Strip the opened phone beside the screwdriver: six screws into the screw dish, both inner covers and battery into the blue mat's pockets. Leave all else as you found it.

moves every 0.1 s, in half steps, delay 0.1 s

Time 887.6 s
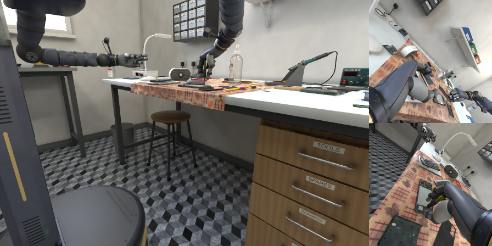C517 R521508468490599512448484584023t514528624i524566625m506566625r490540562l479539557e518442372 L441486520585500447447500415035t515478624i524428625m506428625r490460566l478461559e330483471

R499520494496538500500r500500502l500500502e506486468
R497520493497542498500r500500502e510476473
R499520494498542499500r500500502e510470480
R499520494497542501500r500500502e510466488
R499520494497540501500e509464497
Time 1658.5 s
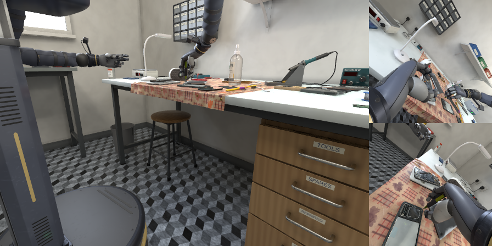C517 R501508501488598514437482576023t514528624i524566625m506566625r490540564l479539557e521418416 L414486528594500467467500406035t515478624i524428625m506428625r490460566l478461559e316483455

R494522494497580501500r500500502
R496520495498582499500
R498520496498582499500
R496520495497582501500e497544501
R494522494497584501500
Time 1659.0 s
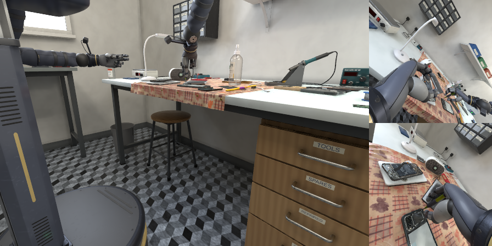C517 R500508501500598519503481598023t515528624i524566625m506566625r490540566l478539559e523413413 L414486527594500467467500406035t515478624i524428625m506428625r490460566l478461559e316483455

R497522493497584501500
R497522498497582501500e469548549
R497522501497582501500e459540564
R497522501497584501500e451546566
R497520498497584501500e446550562
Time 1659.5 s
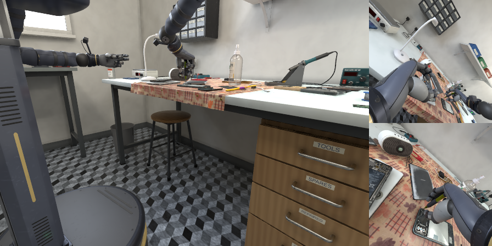C517 R500508501512598514571481568023t515528624i524566625m506566625r490540566l478539559e517425421 L414486527594500467467500406035t515478624i524428625m506428625r490460566l478461559e316483455

R497522498496574502500e447540556
R498522499496560502500
R498520499497540501500
hold
R500522496497504501500
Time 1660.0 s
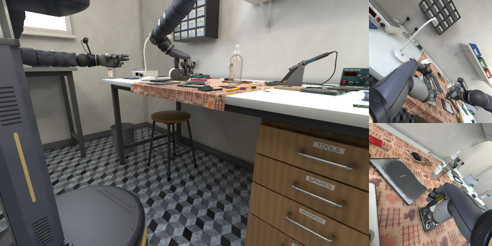C517 R499508501518598505597482514023t515528624i524566625m506566625r490540566l478539559e506433434 L414486528594500467467500406035t515478624i524428625m506428625r490460566l478461559e316483455

hold
hold
hold
hold
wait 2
Rt500505500i500496500m500496500
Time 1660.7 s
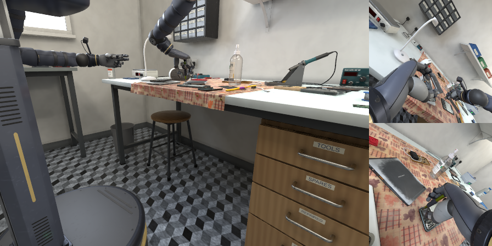C517 R499508501518598505597481513023t515528624i524566625m506566625r490540566l478539559e505433434 L414486527594500467467500406035t515478624i524428625m506428625r490460566l478461559e316483455

hold
Ri500496500m500496500
Rt500504500i500495500m500496500
Rt500504500m500496500
Rt500504500i500495500m500496500
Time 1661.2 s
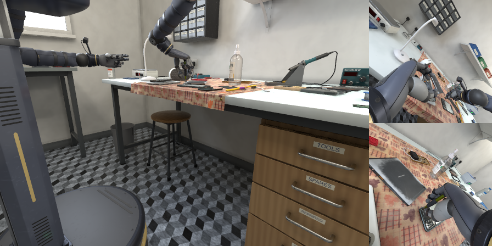C517 R499508501518598505597481513011t515534624i524560625m506560625r490540566l478539559e505433434 L414486527594500467467500406035t515478624i524428625m506428625r490460566l478461559e316483455

Rt501500500i500499500m500501500
Rt501505498i499497499m500499499r500501499
Rt502512495i499494497m499495497r500500497l501501498
Rt502518493i498491496m499492496
R502520497496496502500r500500497l501500497
R502520497496492502500i498491497m500495498r500500497l500500498
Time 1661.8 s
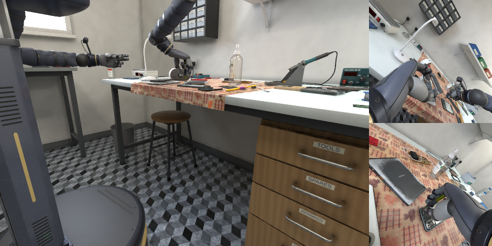C517 R499508501518598505597481513004t515538623i524558625m506555623r490540564l479540557e505433434 L414486527594500467467500406035t515478624i524428625m506428625r490460566l478461559e316483455

R502520497499486502500r500500497l500500498
R502520497499482502500t502516494r500500497l500500498
R502520497496478502500m500495498r500500497l500501498
R502520497496474502500
R503520495499468502500t502517494i498490497r500501498l500501498e520488480
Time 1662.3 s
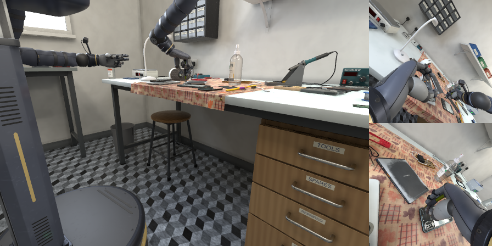C517 R499508501517598507594482528003t515538623i524558625m506554623r491540559l479540554e508431431 L414486527594500467467500406035t515478624i524428625m506428625r490460566l478461559e316483455

R503520495499464502500
R503520495497460501500
R503522495497458501500r499501498l500501498
R503522495499458502500
R503520495499458502500e522486469
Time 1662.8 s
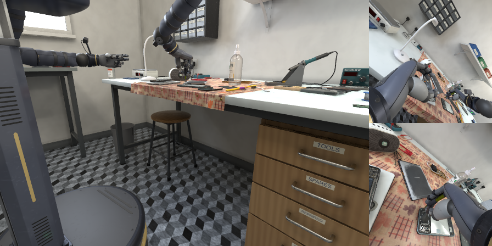C517 R499508501514598512578481560003t515538624i524558626m506554623r490541557l478542551e515427424 L414486527594500467467500406035t515478624i524428625m506428625r490460566l478461559e316483455

R503522495496456502500r500502499
R505522496496456502500
R503522495499458502500
R503522495499458502500
R505520496497456501500e512486477
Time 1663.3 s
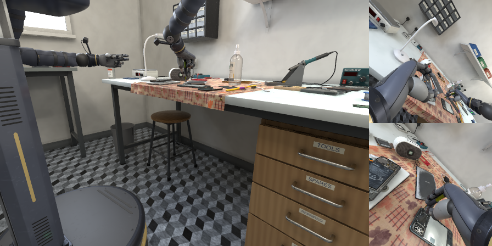C517 R500508501508598517549481585003t515538624i524558626m506554623r490543555l478542551e521422416 L414486527594500467467500406035t515478624i524428625m506428625r490460566l478461559e316483455

R505522496497456501500e510486480
R504522498497456501500e507492485
R505520496497458501500e506494487
R505522496499458502500e504494491
R504522498499456502500e501496498
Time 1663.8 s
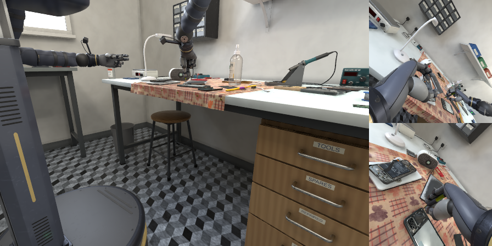C517 R500508501502598518511482598003t515538624i524558626m506554623r490543555l478542551e523417411 L414486527594500467467500406035t515478624i524428625m506428625r490460566l478461559e316483455

R504522498497456501500
R504520498497458501500
R503522499497458501500
R503522499497456501500
R504522498497456501500
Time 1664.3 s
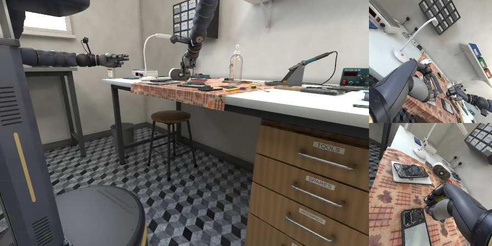C517 R501508501494598517472482594003t515538624i523558626m506554623r490543555l478542551e523413412 L414486527594500467467500406035t515478624i524428625m506428625r490460566l478461559e316483456

R503522499497460501500
R503522499497462501500
R501520498498466499500
R501522498498470499500e490526515
R501522498497474501500e492532509
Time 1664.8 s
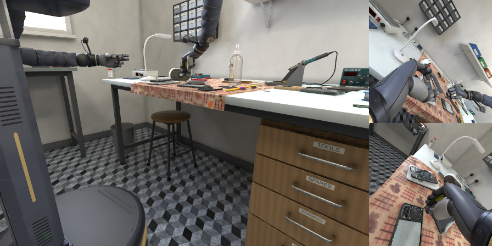C517 R501508501489598514441482579003t515538624i524558626m506554623r490543555l478542551e521415416 L414486527594500467467500406035t515478624i524428625m506428625r490460566l478461559e316483455

R501522498497480501500e493532507
R501522498498484499500e494528506
R499522497498488499500
hold
hold
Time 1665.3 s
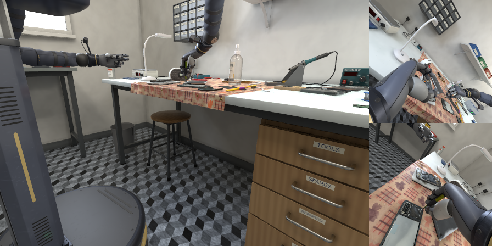C517 R501508501487598512430482569003t515538624i524558626m506554623r490543555l478542551e520419418 L414486527594500467467500406035t515478624i524428625m506428625r490460566l478461559e316483455

hold
Rt501509497i499495498m500497499
Rt500499500i500499500m500499500
Rt500498500i500501500m500502500
R499522497t500497500i500503500m500503500
Rt500497500i500504500m500504500
Rt500493500i500507500m500508501r500499502l500499501
Rm500508501r500498506l501497503
Ri500503499m500506501r500499504l500499504
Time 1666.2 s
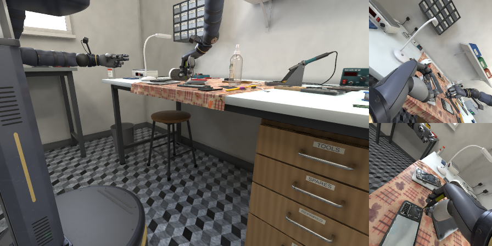C517 R501508501487598512430482569013t515533624i524563626m506559624r490543556l478542551e520419418 L414486527594500467467500406035t515478624i524428625m506428625r490460566l478461559e316483455

Rr500497504l500499503
Rr500499505l500499506
R500522496498510499500m500501501
R499522494498528499500t500499501
R497522493498548499500r500500502
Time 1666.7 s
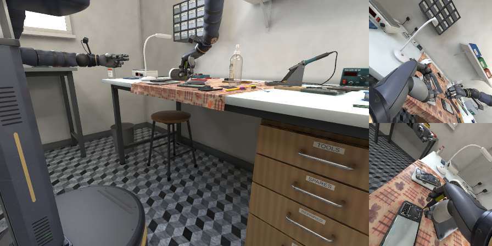C517 R501508501487598513432482571022t515529624i524566625m506565625r490540564l478539558e520419417 L414486527594500467467500406035t515478624i524428625m506428625r490460566l478461559e316483455

R497522493499568502500
R496522495499580502500
R496520495497582501500
R496520495498582499500e499508502
R496520495498582499500e497546501
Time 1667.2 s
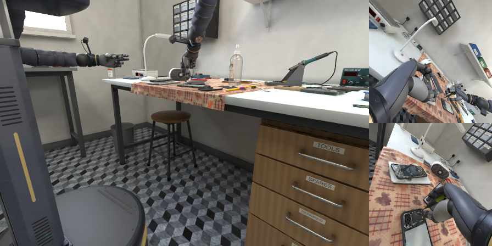C517 R500508501496598518488481597023t515528625i524566625m506566625r490540566l478539559e523413412 L414486527594500467467500406035t515478624i524428625m506428625r490460566l478461559e316483455

R497522493497584501500
R499522494497584501500
R495522497497582501500e469548549
R496522500497582501500e459540564
R497522501497584501500e449546567
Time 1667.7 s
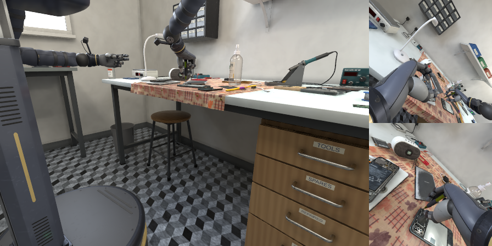C517 R500508501510598516560481578023t515528625i524566625m506566625r490540566l478539559e520423417 L414486527594500467467500406035t515478624i524428625m506428625r490460566l478461559e316483455

R497520501496584502500e444548564
R497522498496574502500e447540556
R497522498497560501500
R498520499497540501500
hold
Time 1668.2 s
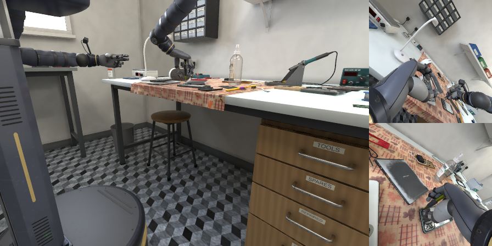C517 R499508501517598506596482520023t515528625i524566625m506566625r490540566l478539559e507432433 L414486527594500467467500406035t515478624i524428625m506428625r490460566l478461559e316483455

hold
hold
hold
hold
hold
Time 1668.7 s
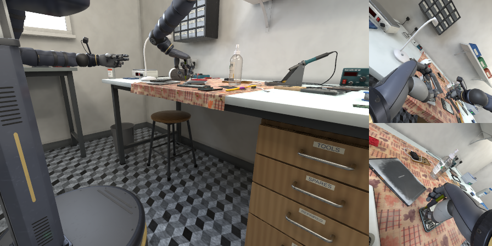C517 R499508502518598505597482513023t515528625i524566625m506566625r490540566l478539559e506433434 L414486527594500467467500406035t515478624i524428625m506428625r490460566l478461559e316483455

hold
R500522496t500505500i500498501m500495500
Rt500506500i500497501
Rt500506500i500496501m500494500
Rt500506500i500494500m500494500
Rt500505500i500493500m500495500
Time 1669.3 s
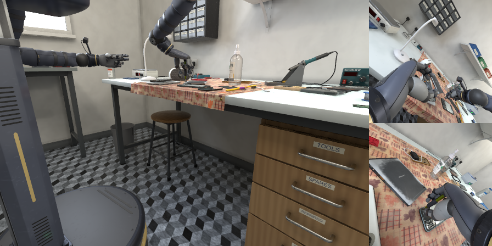C517 R499508502518598505597481513013t515534625i524563626m506560626r490540566l478539559e505433434 L414486527594500467467500406035t515478624i524428625m506428625r490460566l478461559e316483455

Rt500504499i500496499m500498499
Rt501510497i499495498m500496498r500501498l501501499
Rt502516494i498493497m500494497r500500497l501501497
Rt502518493i498492497m500493496
R502520497496496502500t502519492m500493496r500500497l501500497
R504520498496490502500t502519492i498490496m500492496r500500497l500500498
